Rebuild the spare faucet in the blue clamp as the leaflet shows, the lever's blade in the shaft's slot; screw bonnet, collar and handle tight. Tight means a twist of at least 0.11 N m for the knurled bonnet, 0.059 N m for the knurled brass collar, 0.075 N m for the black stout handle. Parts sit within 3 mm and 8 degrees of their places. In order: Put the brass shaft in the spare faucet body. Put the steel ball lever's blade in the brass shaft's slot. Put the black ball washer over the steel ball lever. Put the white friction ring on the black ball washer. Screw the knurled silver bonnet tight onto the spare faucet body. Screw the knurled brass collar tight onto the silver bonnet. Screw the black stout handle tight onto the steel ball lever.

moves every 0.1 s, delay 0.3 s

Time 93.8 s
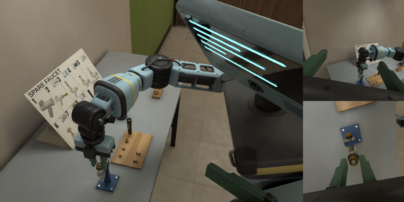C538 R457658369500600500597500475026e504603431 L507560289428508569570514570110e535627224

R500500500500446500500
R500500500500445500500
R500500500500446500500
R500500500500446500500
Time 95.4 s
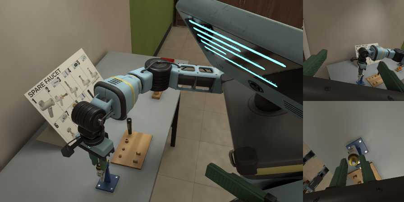C538 R457658369501600500410501543026e504606431 L507560289428508569570514570110e535627224

R500500500500445500500
R500500500500446500500
R500500500500446500500
R500500500500446500500
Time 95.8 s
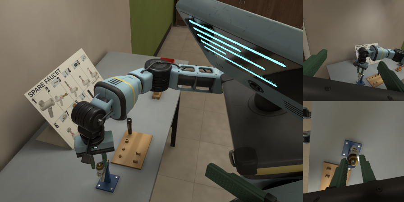C538 R457658369500600500406501465026e504607431 L507560289428508569570514570110e535627224

R500500500500446500500
R500500500500445500500
R500500500500446500500
R500500500500446500500
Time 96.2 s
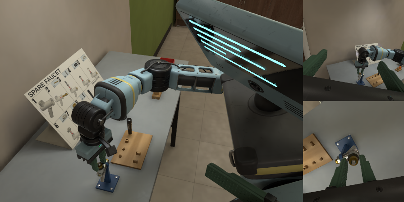C538 R457658369500600500461500408026e504607431 L507560289428508569570514570110e535627224

R500500500500449500500
R500500500500468500500
hold
hold
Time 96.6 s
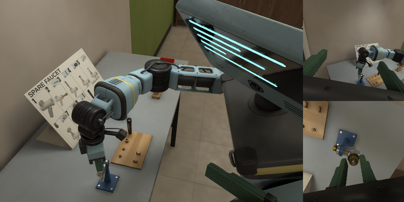C538 R457658369500600500540500408026e504608431 L507560289428508569570514570110e535627224

R500500500501500500493
hold
R500500500500500500493
R500500500500500500493
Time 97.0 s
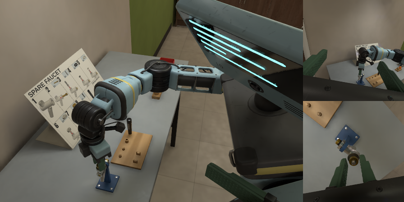C538 R457658369500600500564500423026e504608431 L507560289428508569570514570110e535627224

hold
R500500500500500500493
R500500500500504500504
R500500500500523500500
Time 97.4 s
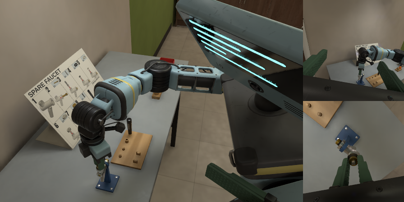C538 R457658369500600501564500423018e504608431 L508560289428508569570514570110e535627224

R500500500500543500500
R500500500500552500500
R500500500500554500500
R500500500500554500500e500496500
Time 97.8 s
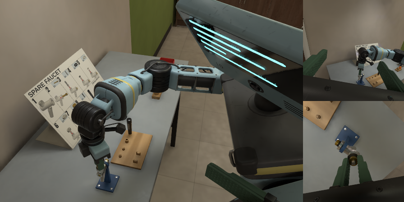C538 R457658369500600501552501415017e504608431 L507560289428508569570514570110e535627224

R500500500500554500500
R500500500500554500500
R500500500500554501500
R500500500500554501500
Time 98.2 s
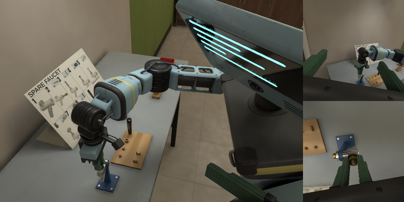C538 R457658369501600501476501403017e504607431 L507560289428508569570514570110e535627224

R500500500500554500500
R500500500500554500500
R500500500500554500500
R500500500500555500500
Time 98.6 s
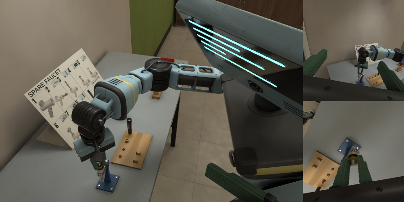C538 R457658369500600501414500450017e504606431 L507560289428508569570514570110e535627224

R500500500500554500500
R500500500500554500500
R500500500500555500500
R500500500500554500500
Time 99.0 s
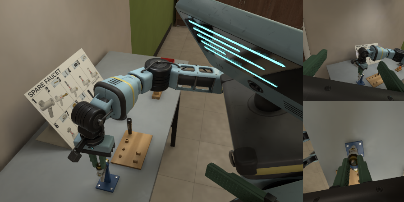C538 R457658369501600500404500528017e504606431 L507560289428508569570514570110e535627224

R500500500500554500500
R500500500500554500500
R500500500501554500500
R500500500501554500500
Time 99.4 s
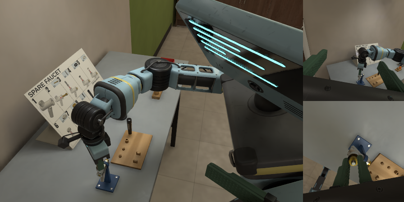C538 R457658369501600500454500589017e504606431 L507560289428508569570514570110e535627224

R500500500500555500500
R500500500500554500500e501495501
R500500500500554500500
R500500500501554500500
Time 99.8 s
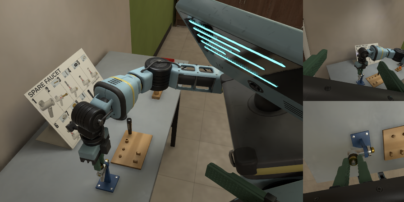C538 R457658369501600500532499595017e504606431 L507560289428508569570514570110e535627224

R500500500500555500500
R500500500500555500500
R500500500500550500500
R500500500500532500500
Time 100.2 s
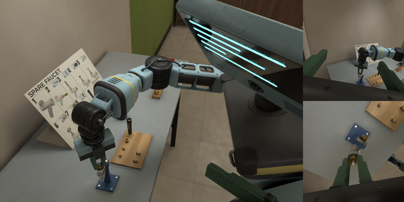C538 R457658369500600500590499543017e504604431 L508560289428508569570514570110e535627224

R500500500500512500500
hold
hold
R500500500500500500515
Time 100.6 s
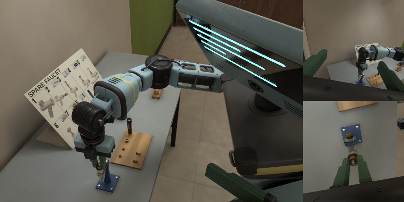C538 R457658369500600500597500477017e504603431 L507560289428508569570514570110e535627224

R500500500500500500509
hold
hold
R500500500500496500500
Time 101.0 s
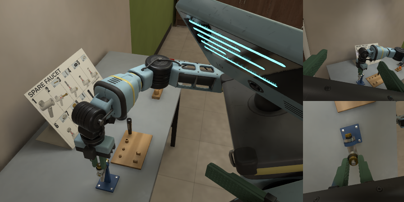C538 R457658369500600500597500475027e504603431 L507560289428508569570514570110e535627224

R500500500500477500500
R500500500500457500500
R500500500500448500500
R500500500500446500500
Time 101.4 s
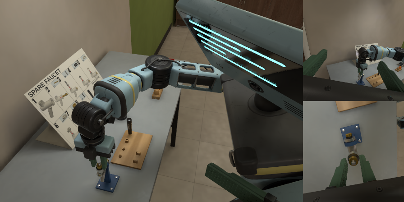C538 R457658369500600500598500481026e504603431 L507560289428508569570514570110e535627224

R500500500500446500500
R500500500500446500500
R500500500500446500500
R500500500500445500500
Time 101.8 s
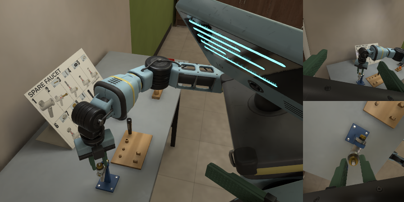C538 R457658369500600500584499555026e504604431 L507560289428508569570514570110e535627224

R500500500500446500500
R500501500500446500500
R500501500500446500500
R500500500500446500500
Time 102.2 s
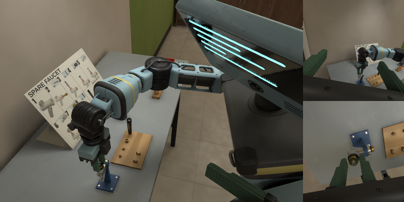C538 R457658369500600500519500598026e504605431 L507560289428508569570514570110e535627224

R500499500500445500500
R500500500500446500500
R500500500500446500500
R500500500500445500500
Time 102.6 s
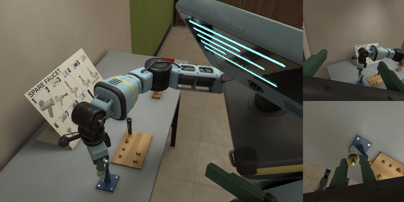C538 R457658369500600501442500581026e504606431 L507560289428508569570514570110e535627224

R500500500500446500500
R500500500500446500500
R500500500500446499500
R500500500500446499500
